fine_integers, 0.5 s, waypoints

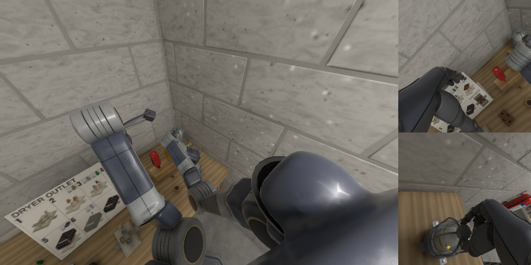R 510 -308 166, 1 0 -100, -53 -85 0, 12, tips 5 28 123, 18 67 125, 7 45 63, -10 43 56, -22 42 51. L 494 -33 469, 0 0 -100, -100 0 0, 96, tips 15 12 123, 21 -106 124, 4 -106 125, -13 -107 122, -28 -104 102. Base. Camera 103 -53 835, 60 -44 -67, -59 -81 0
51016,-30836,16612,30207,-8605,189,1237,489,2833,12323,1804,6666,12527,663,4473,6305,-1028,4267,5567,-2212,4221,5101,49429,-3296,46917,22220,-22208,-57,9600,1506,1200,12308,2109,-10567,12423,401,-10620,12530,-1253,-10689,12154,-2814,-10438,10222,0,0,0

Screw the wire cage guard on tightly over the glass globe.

51021,-30850,16615,30260,-8437,176,36,2692,5437,11507,1894,4256,11641,661,4430,6309,-1049,4249,5555,-2172,4225,5120,49348,-3212,46955,22217,-22209,-42,9600,1506,1200,12308,2109,-10567,12423,401,-10621,12530,-1253,-10689,12154,-2814,-10438,10222,-9,0,0
